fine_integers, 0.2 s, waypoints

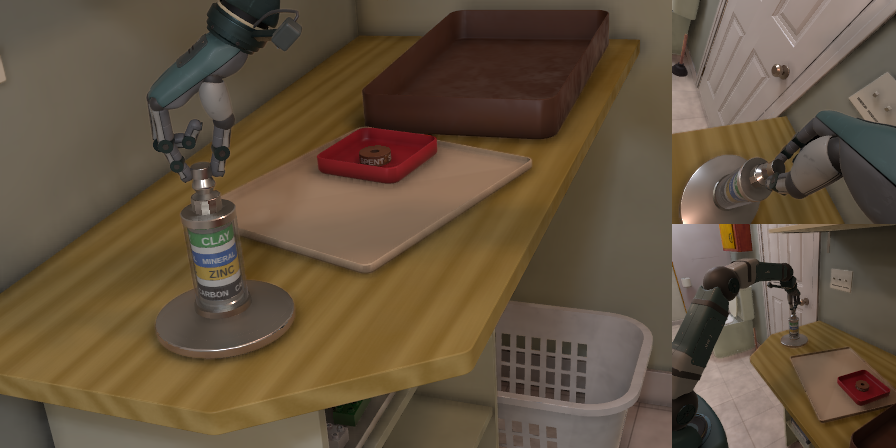R 724 220 189, 0 0 -100, 95 30 0, 8, tips 13 29 126, 16 60 126, 6 44 77. Base. Camera 373 1159 565, 20 -89 -42, -98 -17 -10
72359,22012,18853,-18625,-25294,47,826,1318,2895,12551,1597,6014,12604,638,4427,7718,0,0,0

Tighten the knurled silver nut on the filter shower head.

72341,22040,18904,-18633,-25290,52,1094,1518,2595,12551,1497,6414,12604,638,4424,7636,-7,-1,1
